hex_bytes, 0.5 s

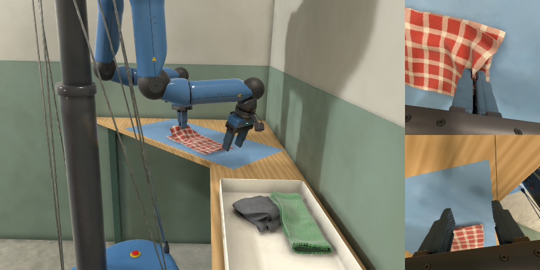R 115 369 1146, -23 94 25, -73 0 -68, 57. L -82 388 1480, 6 100 -8, -62 9 77, 8. Base. Camera 1241, 1 28 96, 100 -2 0

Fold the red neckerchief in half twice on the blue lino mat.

80080080080080080065C7D68C492F9147F48008D1800800800
